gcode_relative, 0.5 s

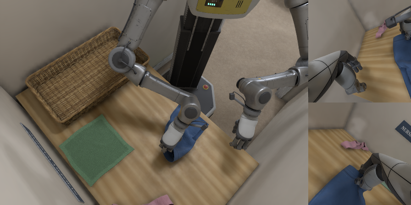R 626 -187 69, 4 -3 -100, 78 -63 5, 0, tips 17 42 134, 26 56 136, 7 57 136, -11 52 131. L 593 84 144, 0 0 -100, -99 17 0, 42, tips 14 -22 134, 24 -80 135, 7 -80 135, -11 -81 131. Base. Camera 926 -310 1089, -46 4 -89, -2 100 6

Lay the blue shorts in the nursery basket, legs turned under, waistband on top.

T1 G91 G1 X-0.8 Y0.9 Z46.8 A-3.2 B-3.7 C4.6 S0.0
T1 M100 (thumb) 0.1 0.4 1.0
T2 G91 G1 X0.0 Y0.0 Z0.0 A0.0 B0.0 C0.0 S42.5
